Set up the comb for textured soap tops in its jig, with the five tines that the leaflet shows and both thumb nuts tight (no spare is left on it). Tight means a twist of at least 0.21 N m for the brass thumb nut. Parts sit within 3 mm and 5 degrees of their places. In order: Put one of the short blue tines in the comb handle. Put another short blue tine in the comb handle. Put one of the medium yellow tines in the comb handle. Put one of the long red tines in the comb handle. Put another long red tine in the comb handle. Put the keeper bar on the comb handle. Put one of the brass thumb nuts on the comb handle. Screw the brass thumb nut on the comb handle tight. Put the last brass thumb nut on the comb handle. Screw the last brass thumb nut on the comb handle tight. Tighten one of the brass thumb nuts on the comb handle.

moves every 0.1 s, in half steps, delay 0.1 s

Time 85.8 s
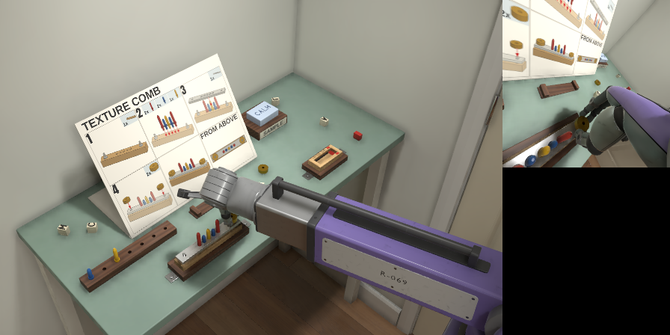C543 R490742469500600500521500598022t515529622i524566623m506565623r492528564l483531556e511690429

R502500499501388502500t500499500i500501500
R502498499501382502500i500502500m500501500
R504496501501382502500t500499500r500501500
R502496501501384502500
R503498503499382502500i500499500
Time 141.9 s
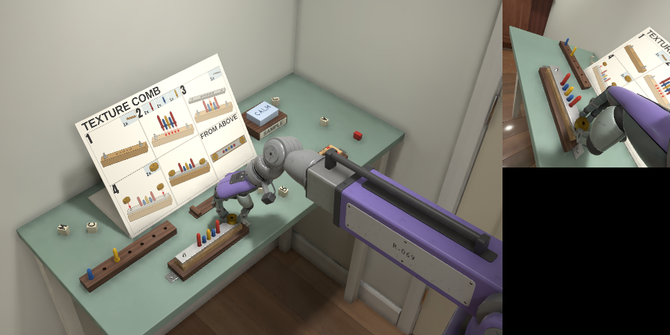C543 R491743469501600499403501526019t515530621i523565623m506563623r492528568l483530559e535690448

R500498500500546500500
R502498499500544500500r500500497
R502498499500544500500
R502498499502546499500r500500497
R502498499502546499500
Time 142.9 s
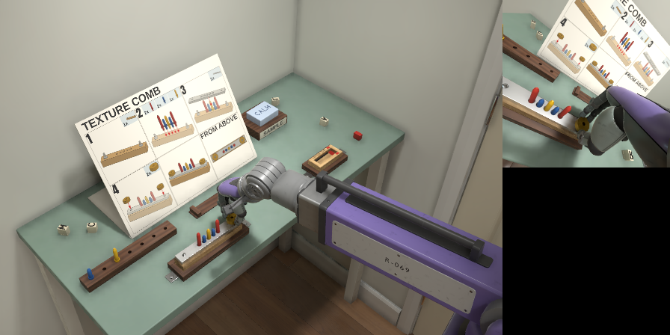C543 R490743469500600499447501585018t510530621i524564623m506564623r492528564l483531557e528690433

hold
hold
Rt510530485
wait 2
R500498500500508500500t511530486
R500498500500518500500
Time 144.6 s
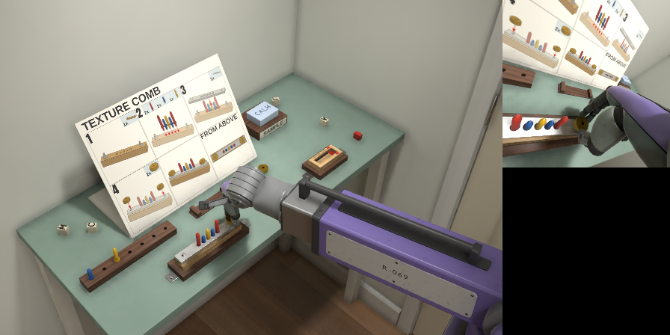C543 R491743469500600499482501598018t512530621i524564623m508563622r492528564l483531557e520690429

hold
Rt512524491i498486497m498487495
Rt504508498i499495499m499496499r500500499
Rt499500500i500501500m500501500r500500499l500500499
Rt500500499r499500500l500500499
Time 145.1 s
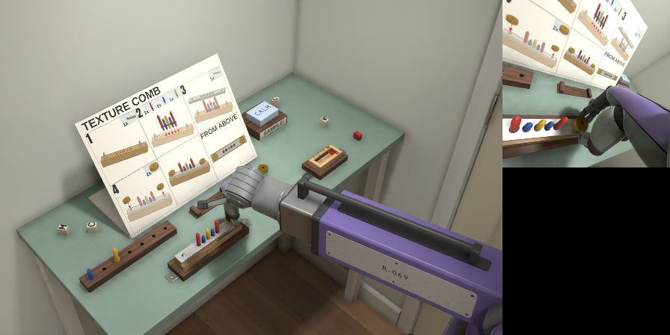C543 R491742469500600499483501598020t511529621i524565623m507564623r492528564l483531556e520690429

Rt501500500i500501500m501501500r499500500l500500501
Rt502499500i500501500r500500501l500500501
Rt502498500i499503500m500503500r501500500
Rt503495500i499505500m500505500r500500503l500500502
Rt504496500i500503500m499505499r500501505l500499506
Rt503499501i500501500m499502500r499501505l500500510
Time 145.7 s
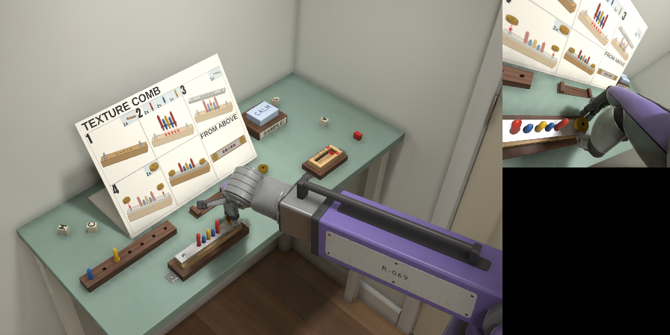C543 R490742469500600499483501599030t513525621i524570623m508569623r492528567l482531558e520690429

Ri500499500m499500500l500500505
R501502498r500501503l500502508
R501504496502492501500t500501500r500501503
R499502496502460501500t500501500r500501503
R501500498500426500500r500501503
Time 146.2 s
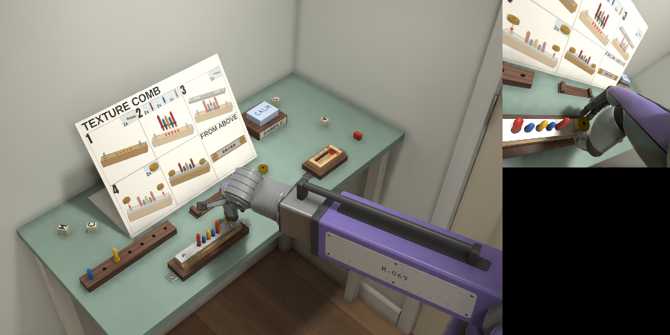C543 R490743469500600500474500596030t515525622i524570623m507570623r492531575l482532569e522691429

R504498499500406500500r500501503
R504498501500400500500
R502498501501398502500
R501498504499404502500
R501496504499436504500l500500501
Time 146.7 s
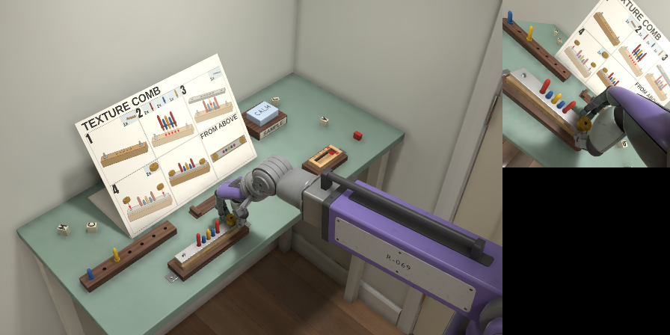C543 R490743468501600500416501554029t515525622i524569623m507570623r492532578l482532570e534691441

R501496502499470502500
R502498499
hold
hold
hold
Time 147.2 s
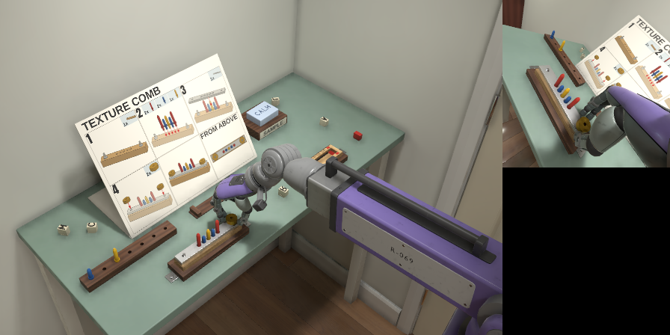C543 R490743469500600500407500536029t515525622i524569623m507570623r492532578l482532571e535691445

Rt500502500i500497500m500498500
Rt500506500i500494500m500495500
Ri500493500
Rt500502500i500493499m500495500
Rt500506498i500496499m499497499
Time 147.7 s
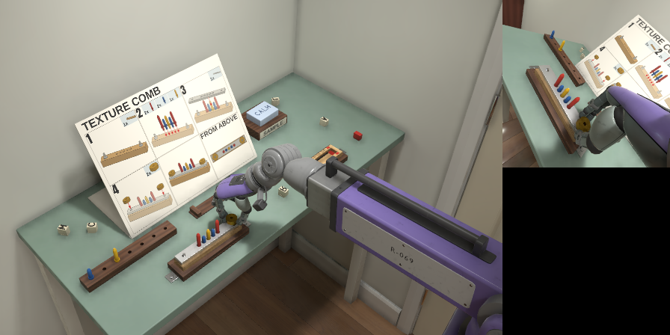C543 R490743469500600500407500536021t515528622i524563623m506566623r492532578l482532571e535691445

Rt502519493i498491498m499491496r500499496l501500497
Rt504531487i497486496m499486494l502499496
Rt504533484i497483495m499485493r500499496
R502498499501502502500t504532485i498482495m499484493r500499496l502499496
R502498499500512500500r500499496l502499496
R502498499500522500500r500499496l501499496
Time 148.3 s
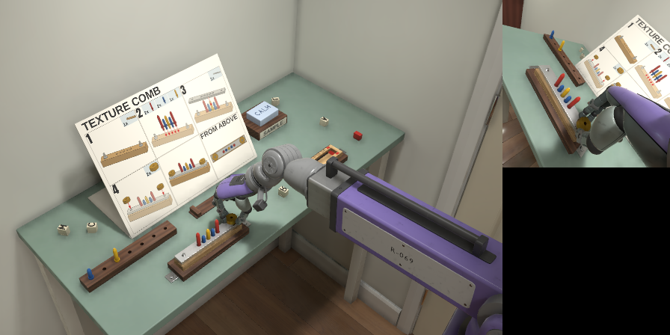C543 R490743469500600500408500539018t515530622i525562623m505565622r492530573l483531564e535691444

R500498500500528500500r500499496l501499496
R500498500500530500500
R502498499500532500500r500499496l501500498
R502498499502530499500
R502498499502520499500t510532485r500499496l500501499
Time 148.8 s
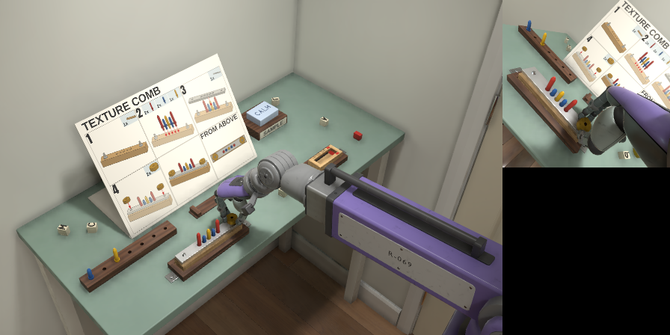C543 R490743469500600500420500560017t510530622i525560623m505565623r492529568l484530560e533691438

hold
hold
Rt512532484m500483492r499500497l500501499
hold
R502498501500504500500t513532484i495485495
R502498501500512500500
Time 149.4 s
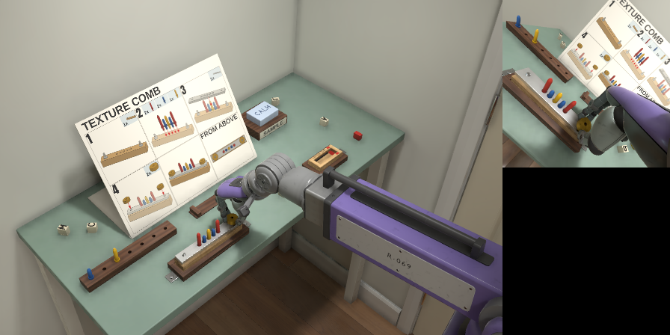C543 R490743469500600500423500563018t511530622i525561623m507565623r492528565l483531557e533691437

R502498499500518500500t513533484r500501498l501500500
R502498501500520500500
R502498501500520500500
R502498501500520500500t514533484
R502498501500518500500
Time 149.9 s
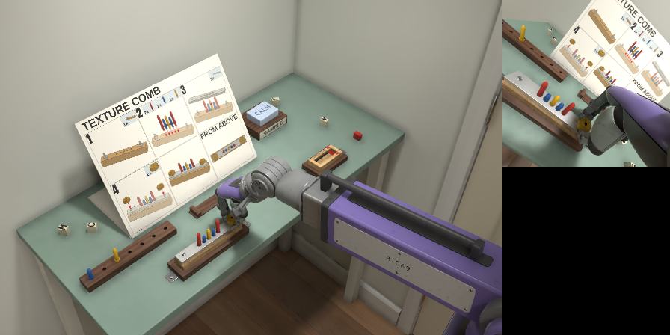C543 R490743469500600500434500575018t510530622i524562623m507566623r492529564l483531556e531691435

hold
Rt516533484
hold
hold
Rt507518494i498491498m499491497r500500499
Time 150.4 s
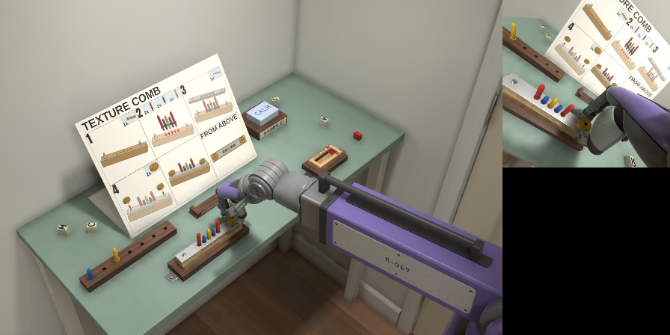C543 R490743469500600500436500577011t525536620i523559622m506565622r492529564l483531556e530691434

Rt491494502i501502501m500501501r500499500l500500501
Rt488480507i502507502m501507502r499500500l499500500
Ri501506501r500501500l501500500
R508502500500500500500t488480506i500504500m500504500r500501500l501500500
Rt488480506i500503500
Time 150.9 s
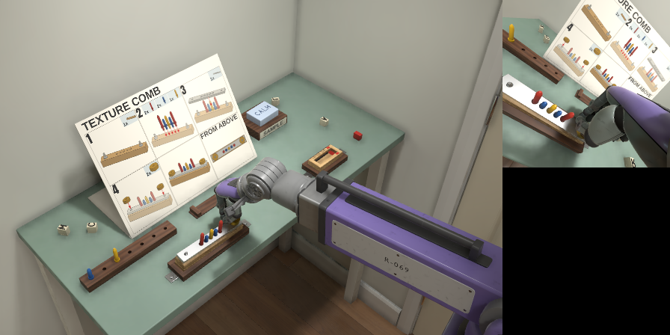C543 R489743469499600500437499577004t526546616i523563623m507567622r492529565l483531556e530690434

Rt485473506i501507500m500505500l500500501
Rt482465505i501509500m500508500r500500503l500500502
Rt482459505i500508500m500508500l500500508
Rt480456505i500505500m500504500r499501509l500499508
Rt478454504m500500501l500501509
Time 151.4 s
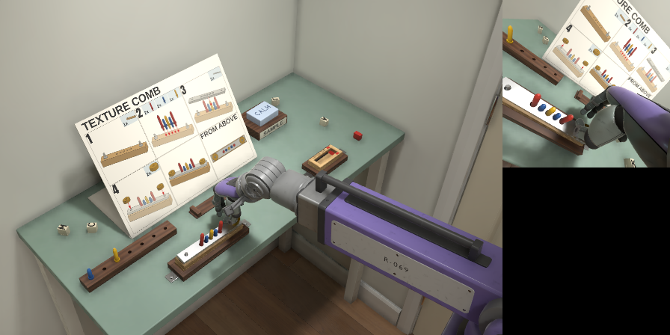C543 R488742469499600500437499578022t525538616i524573623m506576623r492529570l482530563e529690434

Rt477456503i500501500m500498500r499501506l500501505
Rt495497500l500502504
Rt508517502m500499500r500501503
Rt510520502l500501502
Rt507513500l500501502
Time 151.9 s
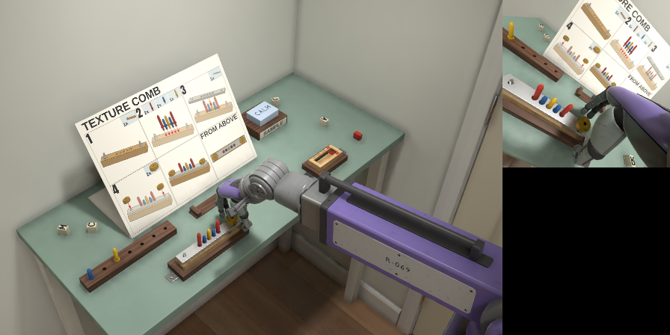C543 R490743469500600500436500577043t513516623i524574623m506574623r491531578l482532569e530691434

Rt503507499
hold
Rl500500501
hold
R502488499
R502466499
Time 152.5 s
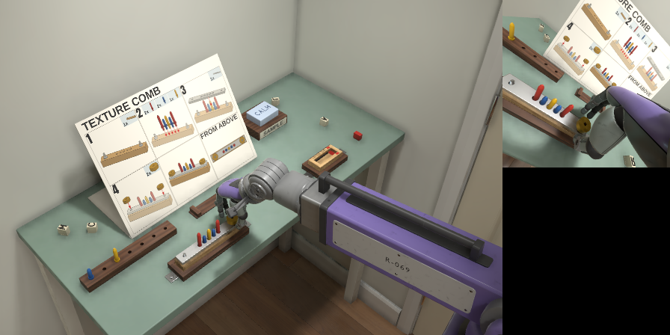C543 R490743469500600500436500577038t515521622i524574623m506574623r491531578l482532570e530690434

R503444505
R509430518502496501500
R516438537512490507500
R526456559525480516500
R534476576535472522500
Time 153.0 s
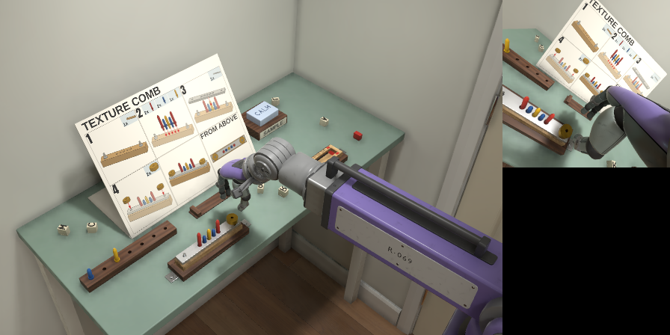C543 R492729475495600508431491572038t515521622i524574623m506574623r491531578l482532570e535682437

R540486589538470525500
R542492597535470522500
R543496602525470516500
R539500603509470502500
R536502606490470484500
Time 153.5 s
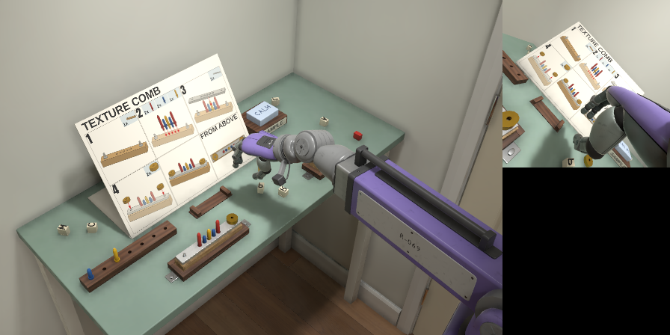C543 R501727499477594525419467548038t515521622i524574623m506574623r491531578l482532570e551687456

R532506605478468471500
R531508603472468466500
R528516592473472468500
R522526569479480475500
R514544544488488485500
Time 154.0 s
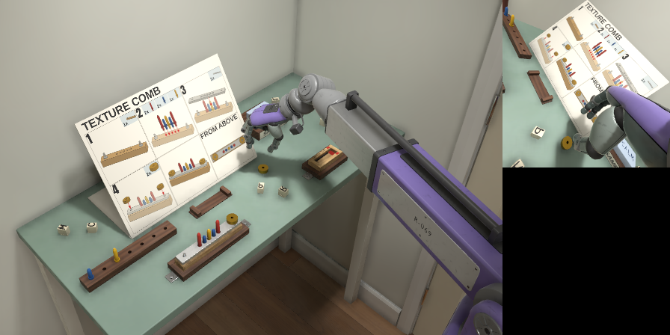C543 R509732522498600501404498528038t515521622i524574623m506574623r491531578l482532570e549682493

R508560523
R504564507
R502556499
R501538498500500500500
R499518498
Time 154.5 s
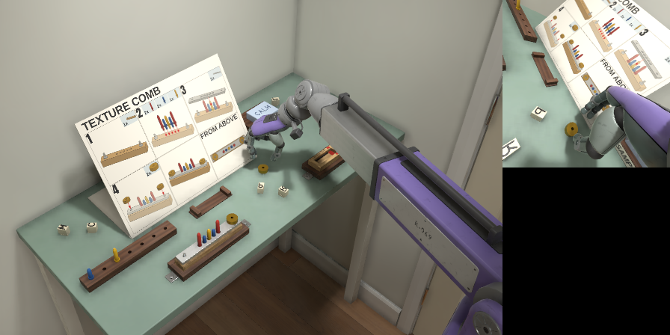C543 R509745524500600500404500527038t515521622i524574623m506574623r491531578l482532570e548693498

hold
hold
R502498499
R502500499
R501514498
R503526495
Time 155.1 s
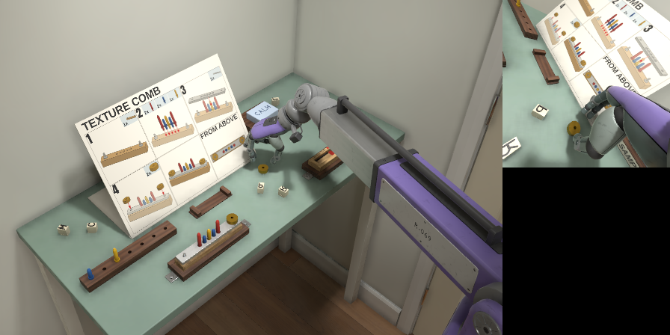C543 R509747524500600500404500527038t515521622i524574623m506574623r491531578l482532570e548694498

R501534496501498498500
R501532498
R500520500500500500500
hold
hold
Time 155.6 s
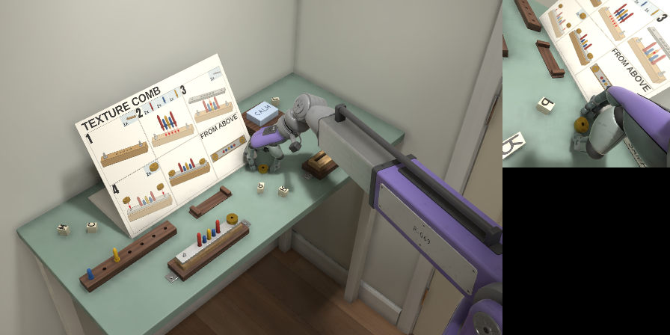C543 R509753524500600500404500527038t515521622i524574623m506574623r491531578l482532570e548699498

R501498498
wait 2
Rt500501500i500499500m500498500
Rt500504500i500495500m500495500
Rm500495500
Rt500504500i500495500m500495500
Rt500503500i500495500m500495500
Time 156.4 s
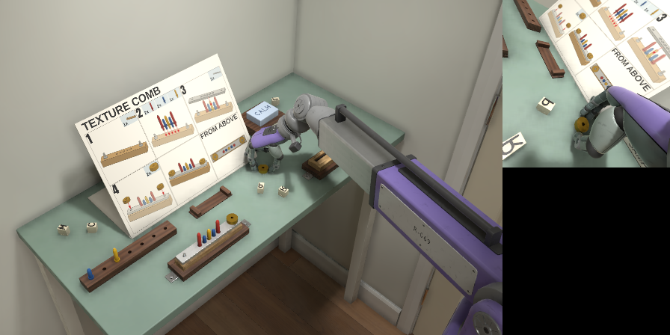C543 R509753524500600500404500527030t515525622i524569623m506569623r491531578l482532570e548699497

Rt500503500i500495500m500495500
Rt500503501i500495500m500495500
Rt500499500i500494499m500494499
Rt500504499i499498500m500498499r500500499
Rt501511496i499497499m500497498r500499496l501499498
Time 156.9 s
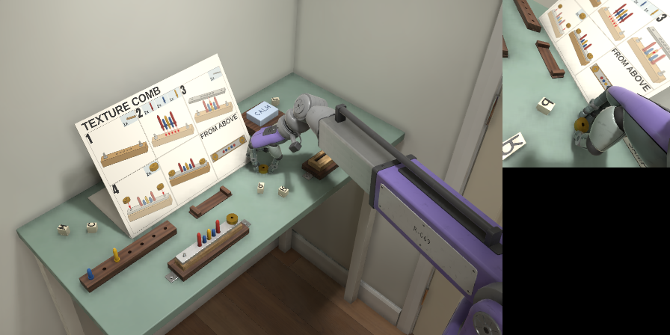C543 R509753524500600500404500527023t515525622i524563623m506563623r491531578l482532570e548699497

Rt502518495i499495499m500495498l502499496
Rt502516495i499493498m499493497r500499496
R502496499i499491498m499492497r500499496l502500496
R502482499r500499496l501499496
R502468499t501514496r500499496l501499496
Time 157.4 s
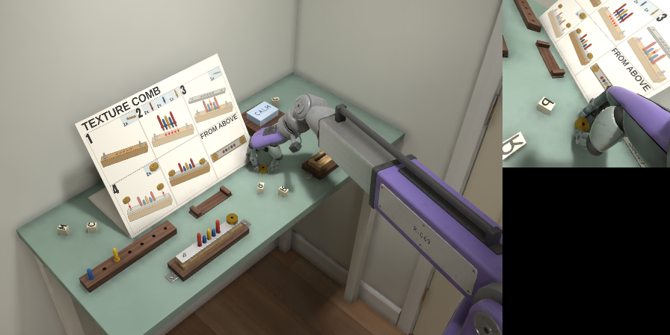C543 R509753524500600500404500527020t515529621i524564623m506564623r492530574l483531565e548699497

R501460498r500499496l501499496
R500462500r500499496l501500496
R500474500r500499496
Rr500499496l500500498
hold
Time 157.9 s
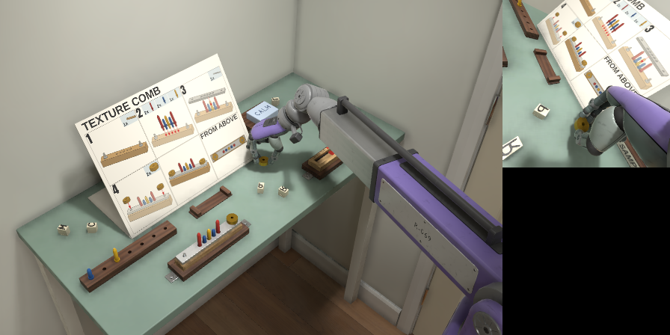C543 R509745524500600500404500527020t515528622i524564623m506563623r492528568l484530558e548693497

R501498498r500500497l500501499
hold
hold
R502474499t500514495r500501497
R499450498
R496426493
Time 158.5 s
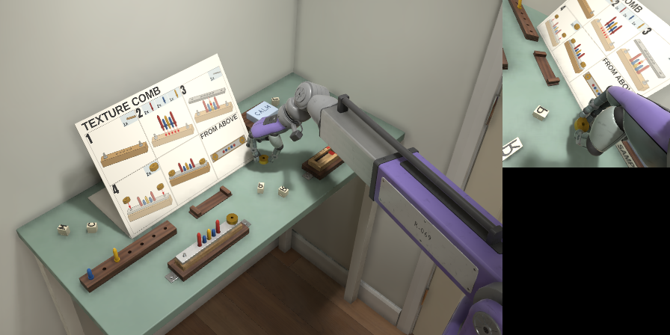C543 R509741524500600500404500527020t515528621i524563623m506563623r492529564l483531557e548689497

R491418480502498501500
R477432452510492508500
R463456423521484515500
R453478401524480521500
R447486392526478522500
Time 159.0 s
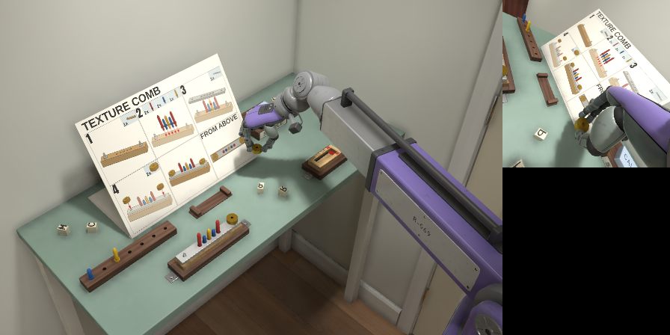C543 R502728511492599511402490518020t514528621i524563623m506563623r492529564l483531557e547680482

R446492390526478522500
R446494390524480523500
R446496390522480519500
R445496392516480512500
R442500395502478499500
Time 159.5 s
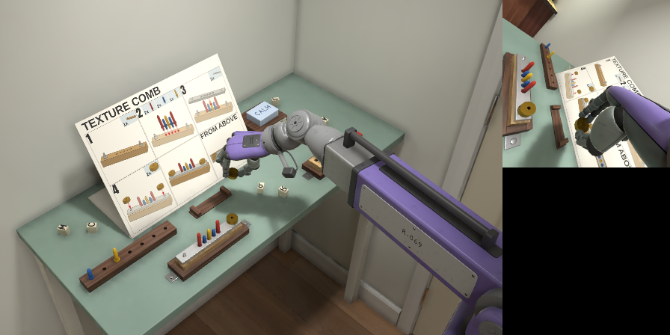C543 R488726485473593527404473497020t514528621i524563623m506563623r492529564l483531557e544685456

R440502398488478487500
R439502400481478476500
R439504400480480472500
R439504400480480472500
R439506400478480473500
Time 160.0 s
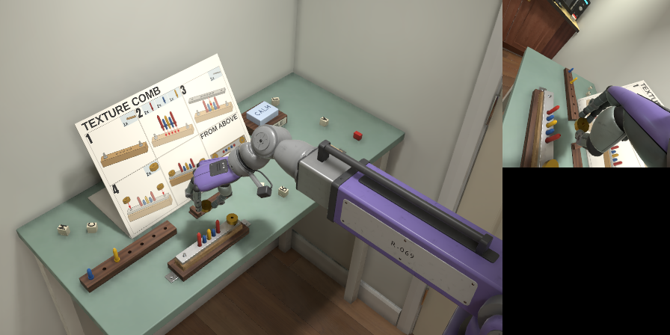C543 R473728459487598512402489483020t514528621i524563623m506563623r492529564l483531557e525681445

R447508415481482476500
R460512434485484481500
R475524459489490488500
R488532476
R497524490t502514495i498492498
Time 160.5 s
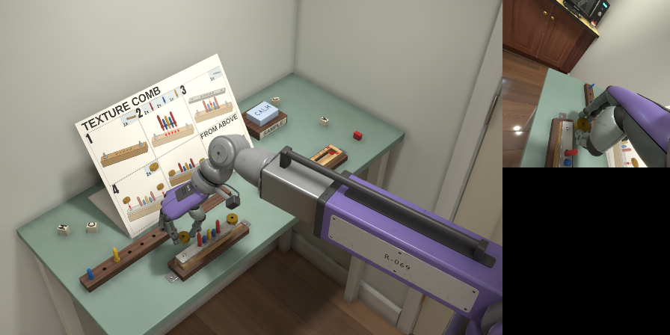C543 R465733444500600500404500473020t514528621i524563623m506563623r492529564l483531557e511682441

hold
hold
hold
R501510502
R501522502
